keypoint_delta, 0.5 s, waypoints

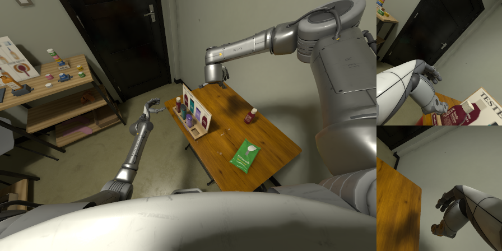R 216 498 629, 57 81 14, 2 -18 98, 43, tips 14 21 134, 25 81 136, 7 80 135, -12 81 132. L -185 632 583, 79 19 58, 58 4 -81, 60, tips 12 -13 134, 25 -89 136, 7 -89 136, -11 -89 131. Base. Camera 769, 0 84 55, 100 0 0

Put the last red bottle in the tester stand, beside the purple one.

R632532472431527480464534466t500500500i500499500m500501500r501500500 L460480498498499504504499496t500501500m500500500r500500500 B500500500
